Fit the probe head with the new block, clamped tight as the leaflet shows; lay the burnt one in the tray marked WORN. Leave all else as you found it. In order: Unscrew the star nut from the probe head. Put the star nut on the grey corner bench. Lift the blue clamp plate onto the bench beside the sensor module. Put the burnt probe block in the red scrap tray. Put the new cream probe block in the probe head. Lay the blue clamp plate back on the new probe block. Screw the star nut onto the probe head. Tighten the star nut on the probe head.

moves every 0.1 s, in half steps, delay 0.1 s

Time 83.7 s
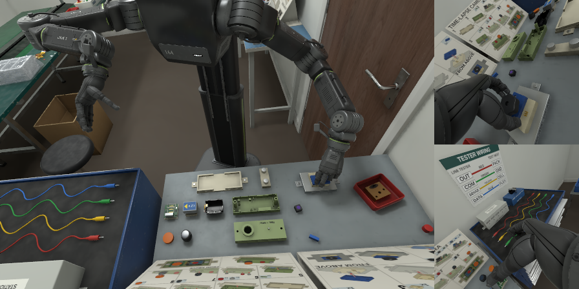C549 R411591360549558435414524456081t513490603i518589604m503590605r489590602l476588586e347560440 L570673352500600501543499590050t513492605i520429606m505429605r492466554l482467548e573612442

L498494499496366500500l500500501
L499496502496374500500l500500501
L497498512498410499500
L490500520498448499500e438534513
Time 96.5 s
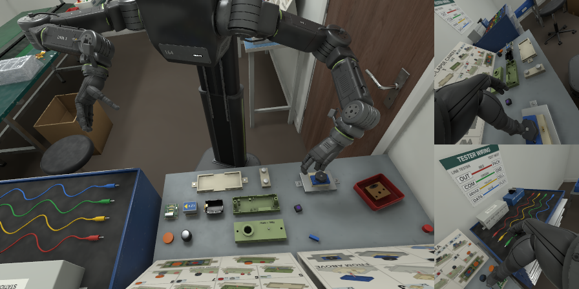C549 R411591360550558435414524456081t513490603i518589604m503590605r489590602l476588586e347560440 L560654352501600499590500544070t513502605i520420606m505419606r492466555l482467549e584597432

L457464504499486502500
L476478504
L488490504
hold
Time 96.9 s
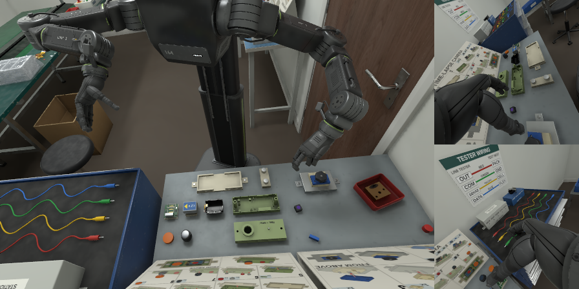C549 R411591360550558435414524456081t513490603i518589604m503590605r489590602l476588586e347560440 L553649352501600499586500550070t513502605i520420606m505419606r492466555l482467550e583599435

hold
hold
hold
hold
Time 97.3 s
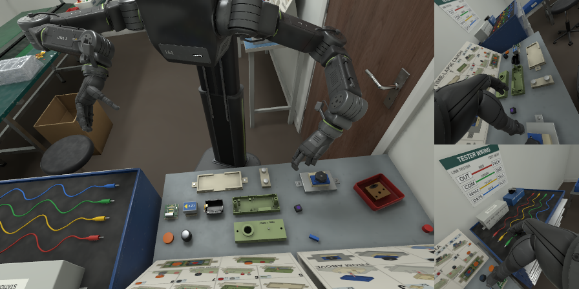C549 R411591360550558435414524456081t513490603i518589604m503590605r489590602l476588586e347560440 L553649352500600499586500550070t513502605i520420606m505419606r492466555l482467550e583599435

hold
hold
hold
hold
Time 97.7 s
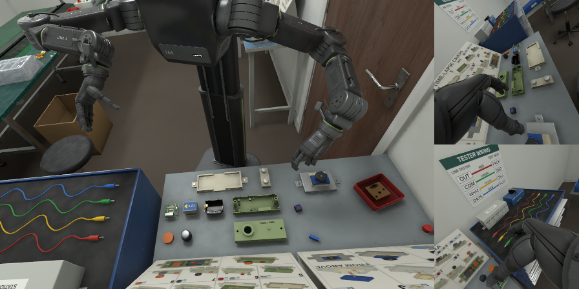C549 R411591360550558435414524456081t513490603i518589604m503590605r489590602l476588586e347560440 L553649352500600499586500550070t513502605i520420606m505419606r492466555l482467550e583600435

done
